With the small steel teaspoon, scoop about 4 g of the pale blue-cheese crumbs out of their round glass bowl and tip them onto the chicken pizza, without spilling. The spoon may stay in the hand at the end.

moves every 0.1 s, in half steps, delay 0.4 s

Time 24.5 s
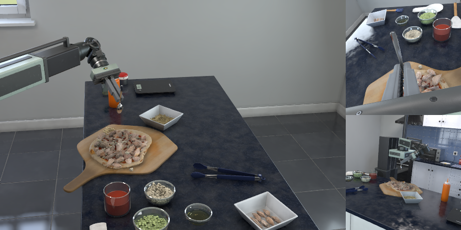C527 R452681626550559436419504441005e405642649

hold
hold
hold
hold
hold
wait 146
done
